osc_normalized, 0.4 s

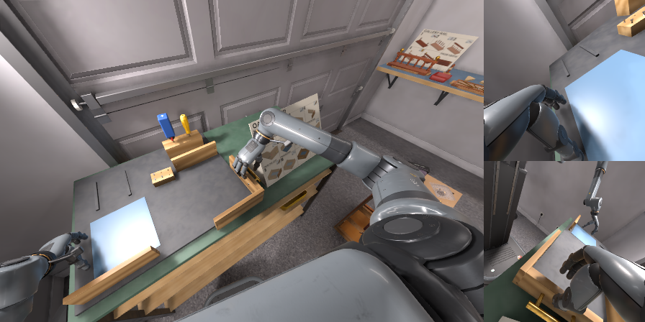R 488 -187 121, 0 0 -100, -28 96 0, 40, tips 17 19 124, 26 75 125, 6 75 125, -15 75 121. L 416 427 38, 1 0 -100, -93 -37 -1, 90, tips 17 6 124, 28 -100 125, 6 -100 125, -17 -100 121. Base. Camera 124 -26 634, 62 -22 -75, -33 -94 0

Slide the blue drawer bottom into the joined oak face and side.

[0.000, 0.000, 0.000, 0.000, 0.000, 0.000, 0.18, 0.000, 0.000, 0.000, 0.000, 0.000, 0.000, 0.000, 0.000, 0.000, 0.000, 0.000, 0.000, 0.000, 0.000, -0.059, 0.000, 0.000, 0.000, -0.87, 0.000, 0.000, 0.000, 0.000, 0.000, 0.000, 0.000, 0.000, 0.000, 0.000, 0.000, 0.000, 0.000, 0.000, 0.000]
